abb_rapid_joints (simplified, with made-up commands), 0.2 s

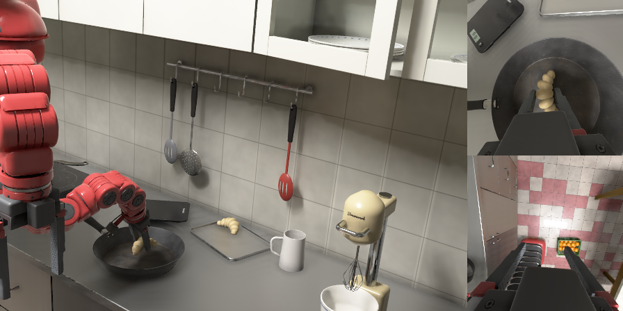R joints -47 37 29 5 -21 -40 -19, 655 -169 414, 0 0 -100, 0 -100 0, 80. L joints 54 -2 -19 32 -56 -30 6, 228 502 56, -18 42 -89, 98 0 -20, 37. Torso joints 885. Camera 1282 -584 862, -53 78 -32, 81 58 7
T_ROB_R: MoveAbsJ [-47.0,37.2,28.9,4.6,-21.0,-39.5,-19.3], v10, fine, tool0;
T_ROB_R: g_MoveTo 80.0;
T_ROB_L: MoveAbsJ [54.0,-2.4,-18.6,32.2,-56.0,-30.2,5.6], v10, fine, tool0;
T_ROB_L: g_MoveTo 37.5;
Set_torso [884.9];

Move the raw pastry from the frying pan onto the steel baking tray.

T_ROB_R: MoveAbsJ [-46.9,37.3,28.9,4.6,-21.0,-39.6,-19.3], v10, fine, tool0;
T_ROB_L: MoveAbsJ [56.0,0.3,-16.9,31.9,-53.8,-32.3,-0.8], v300, fine, tool0;
T_ROB_L: g_MoveTo 36.0;
